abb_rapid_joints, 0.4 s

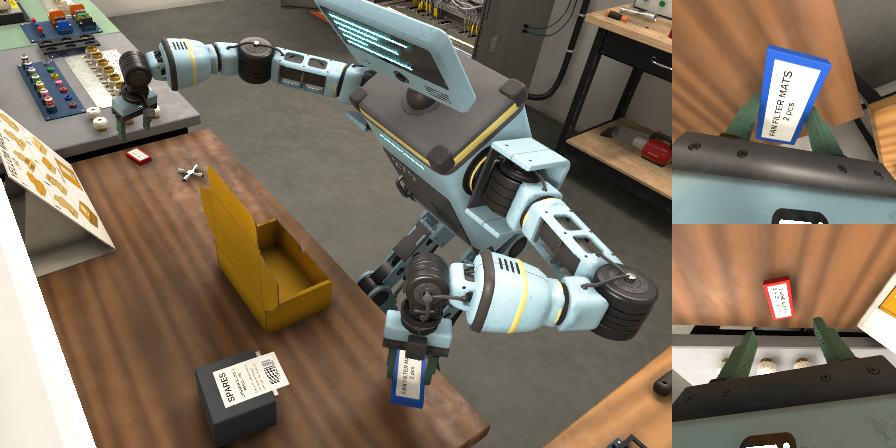R joints 136 46 -111 42 89 -82 64, 650 -594 900, 11 -28 -95, 93 36 0, 71. L joints 133 78 -96 118 85 -92 89, 450 419 870, 9 11 -99, -75 66 0, 57. Torso joints 314. Base. Camera 904 826 1688, -43 -64 -63, -85 52 5
T_ROB_R: MoveAbsJ [136.3,46.2,-110.7,41.6,88.7,-81.7,63.9], vmax, fine, tool0;
T_ROB_R: g_MoveTo 70.9;
T_ROB_L: MoveAbsJ [133.3,77.9,-96.2,118.3,85.2,-92.4,88.7], vmax, fine, tool0;
T_ROB_L: g_MoveTo 56.6;
Set_torso [313.9];
Set_base [0.0,0.0,0.0];

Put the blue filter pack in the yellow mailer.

T_ROB_R: MoveAbsJ [136.5,46.3,-110.7,41.7,88.6,-81.7,64.0], vmax, fine, tool0;
T_ROB_L: MoveAbsJ [138.5,66.0,-95.7,118.4,91.3,-93.8,85.1], vmax, fine, tool0;
T_ROB_L: g_MoveTo 54.5;
Set_torso [313.1];
